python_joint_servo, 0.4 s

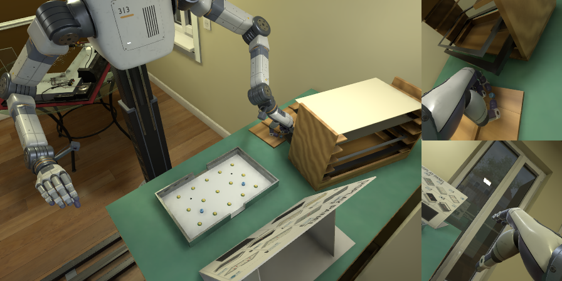R joints -42 34 20 111 10 19 28, 418 -420 172, 82 7 -57, 57 5 82, 96, tips 15 -12 123, 21 106 124, 4 106 125, -13 107 122, -28 104 102. L joints 31 54 -67 97 14 -69 98, 500 352 6, 0 0 -100, -77 -64 0, 11, tips 17 -29 107, 18 -65 107, 7 -44 74, -10 -40 66, -22 -39 60. Torso joints 880. Base. Camera 993 -363 763, -60 43 -68, 62 79 -5
right.servo_j([-0.739, 0.588, 0.346, 1.930, 0.174, 0.326, 0.494])
right.gripper.move(0.096)
right.move_thumb(0.015, -0.012, 0.123)
right.move_index(0.021, 0.106, 0.124)
right.move_middle(0.004, 0.106, 0.125)
right.move_ring(-0.013, 0.107, 0.122)
right.move_little(-0.028, 0.104, 0.102)
left.servo_j([0.546, 0.938, -1.175, 1.700, 0.236, -1.209, 1.716])
left.gripper.move(0.011)
left.move_thumb(0.017, -0.029, 0.107)
left.move_index(0.018, -0.065, 0.107)
left.move_middle(0.007, -0.044, 0.074)
left.move_ring(-0.010, -0.040, 0.066)
left.move_little(-0.022, -0.039, 0.060)
torso.move(0.880)
base.move(0.000, 0.000, 0.000)

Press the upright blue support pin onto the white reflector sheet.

right.servo_j([-0.740, 0.589, 0.349, 1.934, 0.175, 0.323, 0.495])
left.servo_j([0.569, 0.947, -1.202, 1.702, 0.247, -1.206, 1.727])
left.gripper.move(0.009)
left.move_thumb(0.017, -0.031, 0.107)
left.move_index(0.017, -0.062, 0.108)
torso.move(0.879)
